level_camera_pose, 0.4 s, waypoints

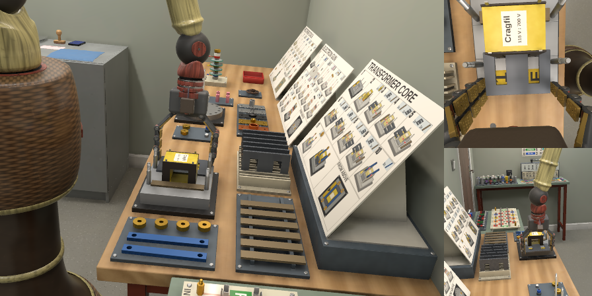R -55 461 937, -1 99 -17, -100 -1 4, 120. Base. Camera 498, 4 41 91, 100 -9 0
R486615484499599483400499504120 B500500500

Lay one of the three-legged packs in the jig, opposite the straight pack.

R486615483499599483400499504130
